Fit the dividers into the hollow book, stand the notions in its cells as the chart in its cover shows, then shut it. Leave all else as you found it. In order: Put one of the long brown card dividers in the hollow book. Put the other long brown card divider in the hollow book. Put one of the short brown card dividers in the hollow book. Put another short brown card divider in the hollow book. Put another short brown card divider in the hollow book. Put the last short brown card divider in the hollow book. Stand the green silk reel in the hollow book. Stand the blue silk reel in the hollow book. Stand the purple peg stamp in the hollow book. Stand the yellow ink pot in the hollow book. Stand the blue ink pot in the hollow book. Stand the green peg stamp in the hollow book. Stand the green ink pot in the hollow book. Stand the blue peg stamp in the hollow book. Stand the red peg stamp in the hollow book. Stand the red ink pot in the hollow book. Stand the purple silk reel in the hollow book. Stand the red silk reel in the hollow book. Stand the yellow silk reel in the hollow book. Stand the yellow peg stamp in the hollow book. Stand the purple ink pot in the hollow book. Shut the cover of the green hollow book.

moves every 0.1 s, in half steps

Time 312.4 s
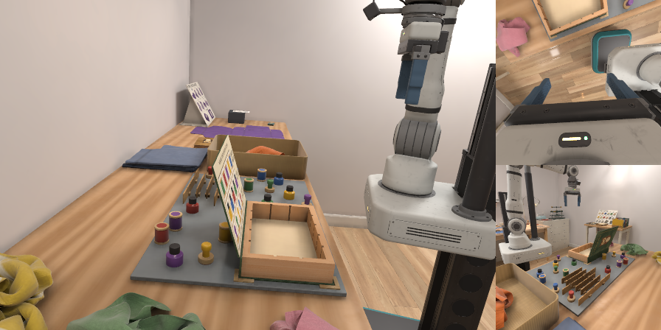C516 R578511413500600499526501596110e626444493

R500500500500500500460
R498498502500494500460
R496496504500486500460
R485500517500478500460
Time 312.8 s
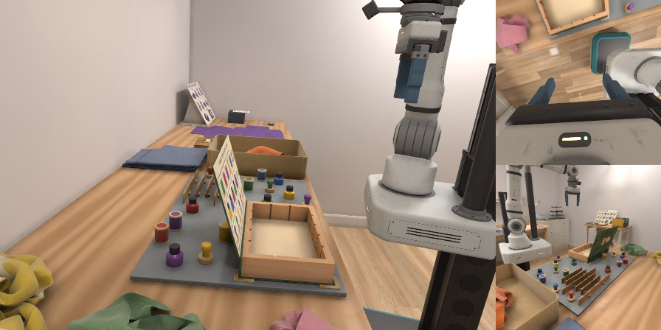C516 R577511413500600499520501598088e626444493

R470512532500470500460
R452526547500464500460
R441538557500462500460
R433548566500464500460
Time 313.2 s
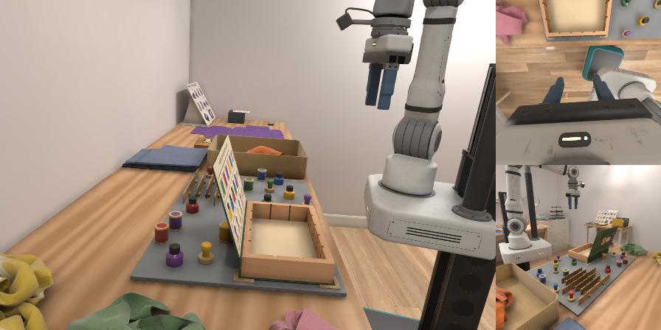C516 R566517424500600499494501600052e626444495

R431552568500466500461
R431552568502466500500
R431552568502466502500
R429552568500466502500
